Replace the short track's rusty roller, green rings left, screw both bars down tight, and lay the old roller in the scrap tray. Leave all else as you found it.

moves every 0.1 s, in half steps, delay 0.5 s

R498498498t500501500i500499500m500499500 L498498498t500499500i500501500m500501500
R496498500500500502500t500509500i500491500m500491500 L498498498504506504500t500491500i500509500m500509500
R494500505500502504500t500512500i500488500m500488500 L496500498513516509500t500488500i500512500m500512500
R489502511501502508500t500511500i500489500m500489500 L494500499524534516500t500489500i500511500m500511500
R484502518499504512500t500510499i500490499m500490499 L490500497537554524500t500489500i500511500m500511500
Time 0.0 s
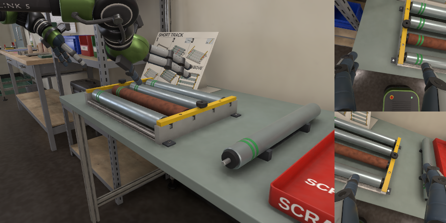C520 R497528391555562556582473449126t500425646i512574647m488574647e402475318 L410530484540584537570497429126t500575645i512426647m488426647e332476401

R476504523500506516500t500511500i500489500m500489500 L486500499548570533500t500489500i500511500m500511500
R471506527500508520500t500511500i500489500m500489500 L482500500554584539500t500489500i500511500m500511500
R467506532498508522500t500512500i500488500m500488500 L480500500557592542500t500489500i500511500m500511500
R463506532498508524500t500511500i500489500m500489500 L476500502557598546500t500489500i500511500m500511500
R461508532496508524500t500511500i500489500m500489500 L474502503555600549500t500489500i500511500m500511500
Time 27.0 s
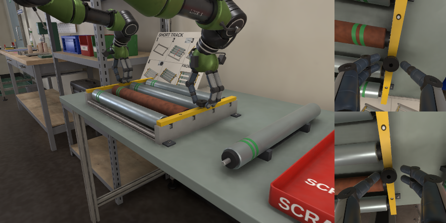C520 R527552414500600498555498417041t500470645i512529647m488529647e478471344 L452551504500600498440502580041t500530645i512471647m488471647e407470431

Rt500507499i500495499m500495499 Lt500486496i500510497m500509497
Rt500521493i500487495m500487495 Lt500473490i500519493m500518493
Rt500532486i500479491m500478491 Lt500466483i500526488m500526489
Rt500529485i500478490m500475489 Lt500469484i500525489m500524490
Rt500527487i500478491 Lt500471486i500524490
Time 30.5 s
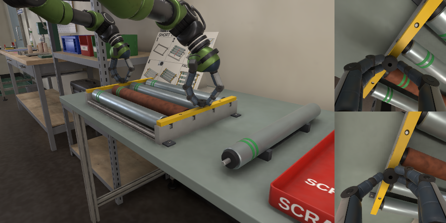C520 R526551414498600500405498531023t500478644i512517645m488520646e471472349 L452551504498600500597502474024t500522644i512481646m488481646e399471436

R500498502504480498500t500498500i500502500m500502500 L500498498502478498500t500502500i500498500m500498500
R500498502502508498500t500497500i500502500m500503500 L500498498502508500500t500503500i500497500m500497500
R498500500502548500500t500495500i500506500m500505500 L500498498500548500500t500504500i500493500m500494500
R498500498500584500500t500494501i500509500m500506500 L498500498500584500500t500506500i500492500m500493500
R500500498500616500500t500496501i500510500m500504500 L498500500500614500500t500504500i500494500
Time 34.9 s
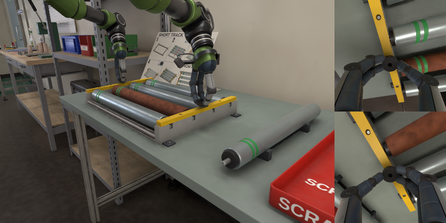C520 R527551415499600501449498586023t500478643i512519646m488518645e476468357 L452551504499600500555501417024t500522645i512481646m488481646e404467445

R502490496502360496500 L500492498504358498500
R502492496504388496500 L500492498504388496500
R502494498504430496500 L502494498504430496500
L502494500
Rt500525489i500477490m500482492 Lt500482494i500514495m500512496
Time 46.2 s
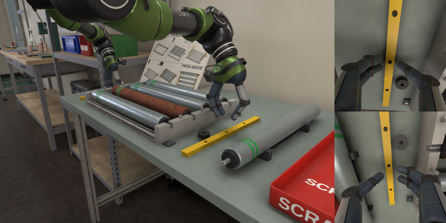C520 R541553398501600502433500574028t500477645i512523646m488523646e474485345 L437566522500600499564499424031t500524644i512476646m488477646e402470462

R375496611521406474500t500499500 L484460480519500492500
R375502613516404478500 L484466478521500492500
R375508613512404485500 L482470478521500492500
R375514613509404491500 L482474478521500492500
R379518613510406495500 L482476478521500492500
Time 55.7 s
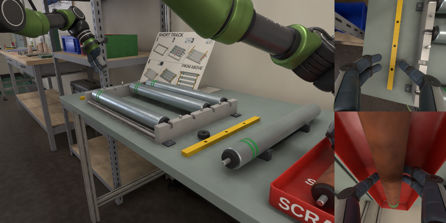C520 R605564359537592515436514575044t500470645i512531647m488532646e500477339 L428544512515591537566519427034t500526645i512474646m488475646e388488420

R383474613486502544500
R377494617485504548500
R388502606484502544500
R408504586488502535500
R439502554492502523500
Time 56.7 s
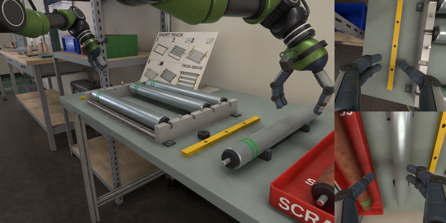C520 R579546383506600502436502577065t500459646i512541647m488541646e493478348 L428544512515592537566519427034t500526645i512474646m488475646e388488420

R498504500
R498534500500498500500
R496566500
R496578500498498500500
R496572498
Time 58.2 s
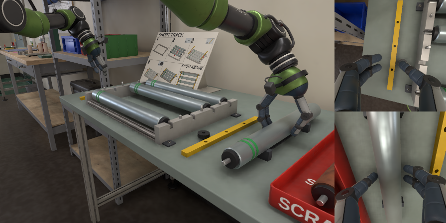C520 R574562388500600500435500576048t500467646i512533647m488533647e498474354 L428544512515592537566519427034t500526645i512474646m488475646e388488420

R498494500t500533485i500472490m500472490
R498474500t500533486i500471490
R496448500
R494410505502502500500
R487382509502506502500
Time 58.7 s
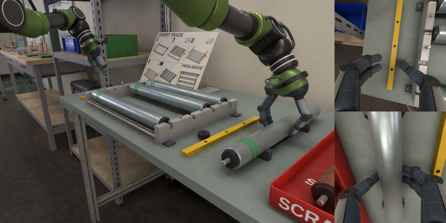C520 R574563387500600500435500576040t500472644i512529646m488529646e498474354 L428544512515592537566519427034t500526645i512474646m488475646e388488420

R462380524507516505500
R436398541511528509500
R404432564517542510500
R383460578521552512500
R370480588521558512500
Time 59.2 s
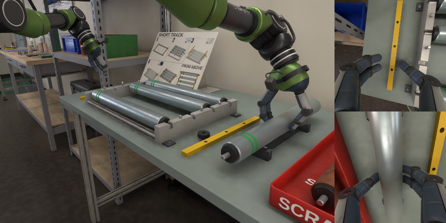C520 R574558388500600500435500576039t500473644i512529646m488529646e496475352 L428544512515592537566519427034t500526645i512474646m488475646e388488420

R368488588521560510500
R374492581527558509500
R383494572537554510500
R385496570541554508500
R381496575541556504500
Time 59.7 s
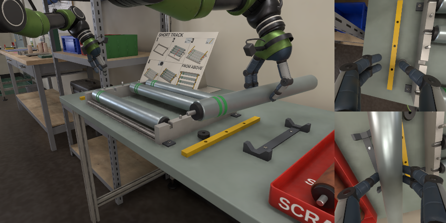C520 R561541396496600509452490587039t500473644i512529646m488529646e489479351 L428544512515592537566519427034t500526645i512474646m488475646e388488420

R374496581532560501500
R368498586526564499500
R363498590516566500500
R361498593510568501500
R359498593502568502500
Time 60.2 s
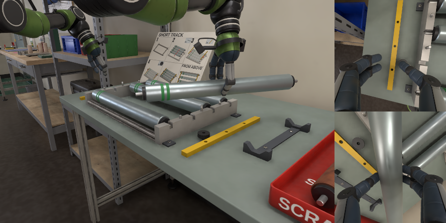C520 R537540413497595530489470595039t500472644i512529646m488529646e478483348 L428544512515592537566519427034t500526645i512474646m488475646e388488420

R361498591494568505500
R365498590487566511500
R372502587482562516500
R393518575476552525500
R418536559475542529500
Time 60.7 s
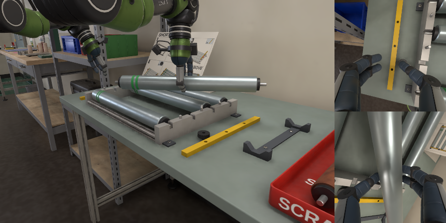C520 R512541430515589543527455585039t500472644i512529646m488529646e468485345 L428544512515592537566519427034t500526645i512474646m488475646e388488420

R447550536479526526500
R472552517484514520500
R488538503t500532487
hold
hold
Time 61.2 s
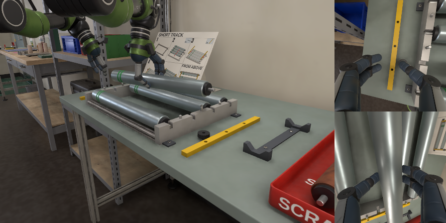C520 R487543448524594526564465569039t500472644i512529646m488529646e465481361 L428544512515592537566519427034t500526645i512474646m488475646e388488420

hold
hold
hold
hold
hold
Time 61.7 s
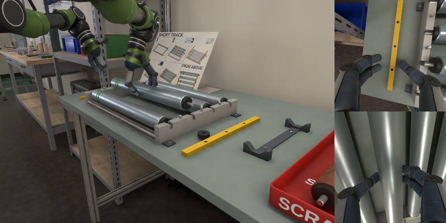C520 R480553452515598512575481563039t500472644i512529646m488529646e467474374 L428544512515592537566519427034t500526645i512474646m488475646e388488420

R500494496
hold
R500494496
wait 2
R502494496
R503496494502500502500
R503498492
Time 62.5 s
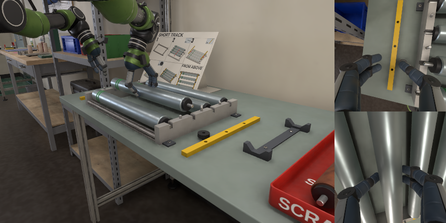C520 R480553452515598513575481564039t500472644i512529646m488529646e467474374 L428544512515592537566519427034t500526645i512474646m488475646e388488420

R501502492
R499506494
R500508496
R500508498
R500508498
R500508496
R500508496
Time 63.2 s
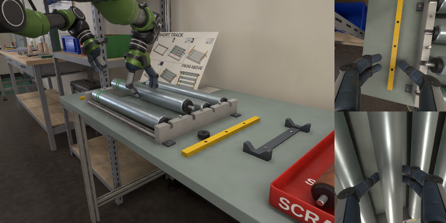C520 R481554451514598513575481563039t500472644i512529646m488529646e468474373 L428544512515592537566519427034t500526645i512474646m488475646e388488420

R500510496
R500510496
R500508496m500471489
R500508496
R500508498
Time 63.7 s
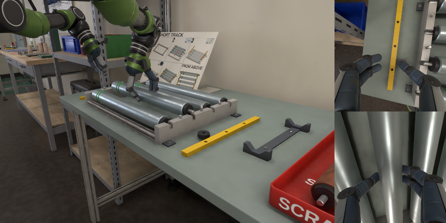C520 R481557452514598513575481563039t500472644i512529646m488529646e468474374 L428544512515592537566519427034t500526645i512474646m488475646e388488420

R498508498
R498504498
hold
hold
hold
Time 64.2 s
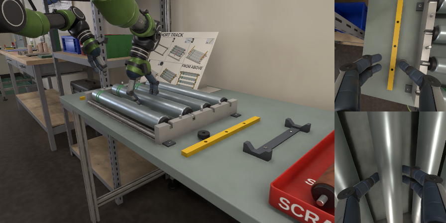C520 R481560451514598513575481563039t500472644i512529646m488528646e468473375 L428544512515592537566519427034t500526645i512474646m488475646e388488420

R500500496500498500500t500523493i500479494m500479494 L500498498502498500500
R500500496500496500500t500507499i500494499m500494499 L500496498502496500500
R500500496500498500500t500499500i500501500m500501500 L500496496500498500500
R500496496500502500500t500498500i500502500m500502500 L500496496500502500500
R500476496t500497500i500503500m500503500 L500498498
R502448496502502500500t500496500i500504500m500504500 L502500502498502502500
R507416491510494497500t500494500i500505500m500505500 L504502504494500503500
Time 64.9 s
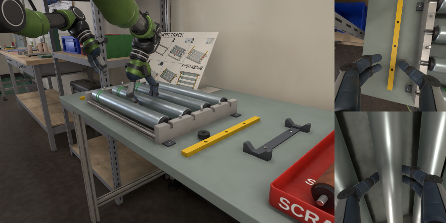C520 R481561451514598513575481564039t500472644i512529646m488529646e468472376 L428544512515591537566519427034t500526645i512474646m488475646e388488420

R518396478517486492500t500503501i500496500m500496500 L509502505490500505500
R534406458527472485500t500503501i500495500m500496500 L511504507488500505500
R552428440532460479500i500495500 L513506509484500506500
R569456425527448471500t500505500i500495500m500496500 L515508512484500506500
R584474413519440466500i500496500m500496500 L516508514483500508500
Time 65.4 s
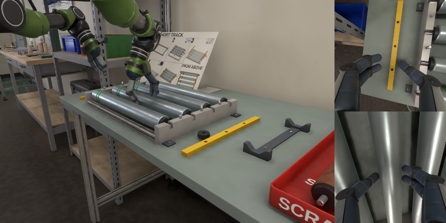C520 R481558451514598513575481563047t500468645i512532646m488532646e468473375 L428544512515592537566519427034t500526645i512474646m488475646e388488420

R599486403504432463500t500504499m500497500 L516508514483500508500
R606492395492428463500t500515496i500489498m500489498 L516508516483500508500
R608500394479426468500t500504500i500497500m500498500 L516508514481500508500
R606506397469428473500t500511497i500491498m500491498 L516508514481500508500
R599510407462432484500t500493502i500504501m500504501 L516508514483500508500
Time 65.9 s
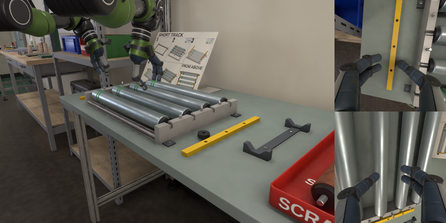C520 R488542445518593533559463572042t500470646i512529647m488530646e465483356 L430545514512595530566515426034t500526645i512474646m488475646e390487427

R592514414457436492500 L516508514483500508500
R588518419454438499500 L516508514483500508500
R590524416454436503500m500502501 L516506514483500508500
R599530409454430507500 L513506513484500506500
R605534403455424509500 L511504511486500505500
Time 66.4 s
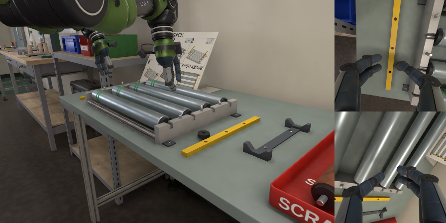C520 R511541425520590538505460591021t500482643i512520645m488521645e465487341 L433548518506598516565508424034t500526645i512474646m488475646e394482440

R597532410461428508500 L509502505490500503500
R579528426469440509500 L504500504492500503500
R551518451479462506500 L502498500
hold
hold
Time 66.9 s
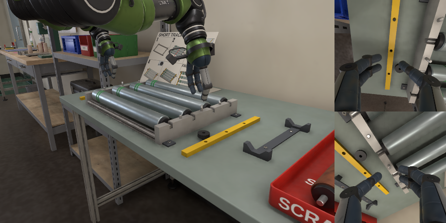C520 R527545410509598519468485593034t500474645i512525647m488526647e469486343 L436550521502600505565503424034t500526645i512474646m488475646e398478449

R501500494
hold
L500498498
hold
hold
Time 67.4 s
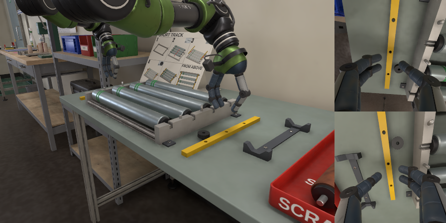C520 R541550397499600501437499577034t500474645i512525647m488525647e474484345 L437550522500600500565500424034t500526645i512474646m488475646e400475454

R500514498 L500514498
R500532498502498500500 L500530498
R500556498 L500556498
R500576498502498498500 L502574498
R498582498 L502582498
R498578498t500504500i500496500m500495500 L502576498t500496500i500503500m500503500
R498556498t500512500i500488500m500487500 L500554498t500488500i500511500m500511500
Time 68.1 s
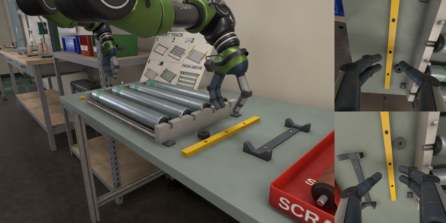C520 R541551397500600500436500577034t500474645i512525647m488525647e474484345 L437551522500600500565500424034t500526645i512474646m488475646e400475455

R500532496i500488500 L498530496
R500514496t500502499i500498499m500498499 L498510496502498500500t500493500i500511500m500510500
Rt500506498i500496498m500496498 Lt500497498i500502499m500502499
Rt500511495i500492496m500491496 Lt500491496i500505498m500505498
Rt500516493i500488495m500487495 L500500496t500484493i500509496m500509496
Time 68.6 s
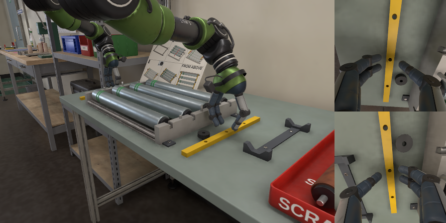C520 R541564397500600500435500576033t500474645i512524647m488525647e476484347 L437564522500600500565500424033t500526645i512475646m488475646e402471461

Rt500514494i500488496 Li500510496m500511496
Ri500488496m500487495 Lt500485494i500511496m500512496
R500496498
R500488498e502488504 L500488498e503482508
R500470498e502470504 L500470498e503466508
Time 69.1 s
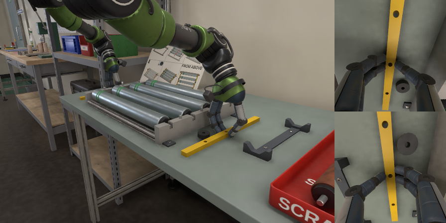C520 R541568397500600501435500576015t500484645i512516646m488516646e477483348 L437568522500600500565500424016t500517645i512484646m488484646e403469464

R500452498e502454504 L500450498e502450504
R498440498e502444502 L498438496e500444502
R498438496e502440502 L497436494e500440502
R498448496e504446504 L498444496e503442508
R500466496 Le505456510
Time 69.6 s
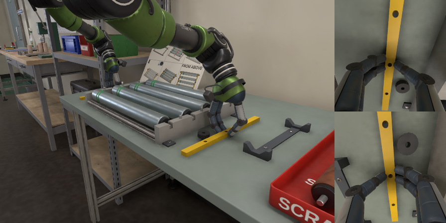C520 R541568397500600501435500576013t500485644i512516646m488515646e477483348 L437568522500600500565500424014t500515644i512484646m488484646e403468464

hold
hold
hold
hold
hold
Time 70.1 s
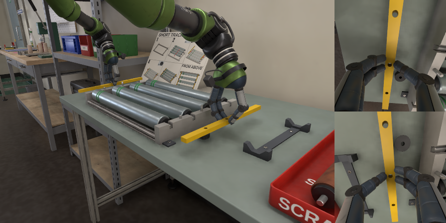C520 R541558397501600501435500576013t500485644i512516646m488515646e476473348 L437558522500600500565500424014t500515644i512484646m488484646e403459463

R498472498 L499470494
R492450505 L505446489
R476432525 L521430468
R457432547 L540430444500502500500
R435452575 L562450415
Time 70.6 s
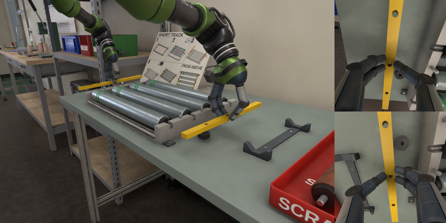C520 R541556397500600501435500576013t500485644i512516646m488515646e477471348 L437557522500600500565500424014t500515644i512484646m488484646e403456464

R423480590500502502500 L574476400
R432508579 L563508413498502500500t500487495i500512496m500513495
R451526555 L546526437
R473524531 L525524465
R487516511 L510514483
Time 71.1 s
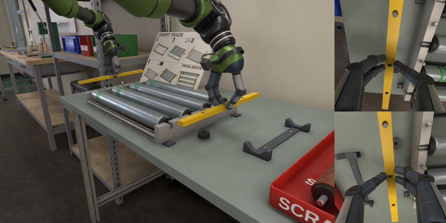C520 R539548400501600501435500576013t500485644i512516646m488515646e474472347 L440548519500600501565500424014t500515644i512484646m488484646e401463455

R494504503500500500500
hold
hold
hold
hold
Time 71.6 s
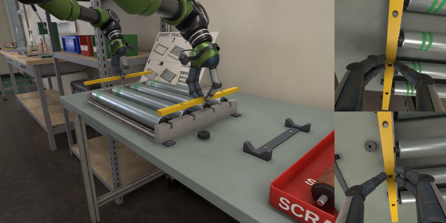C520 R527549414500600500436500577013t500485644i512516646m488515646e474470355 L451548505499600500564500423014t500515644i512484646m488484646e403468444

R502502496502500504500 L502500500504500502500
R504506496505498506500 L504504500506500503500
R502508496 L504508498
R500510496 L504510498504500504500
R500512496502500500500 L502512496
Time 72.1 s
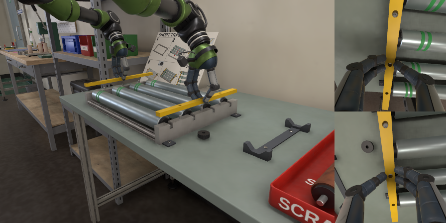C520 R526549414500600500436500577013t500485644i512516646m488515646e474469355 L451549504500600500564500423014t500515644i512484646m488484646e403468444

R500512498 L500512498
R500514498 L500512498
R500514498 L500512498
R500514498 L500512498
R500512498 L500512496
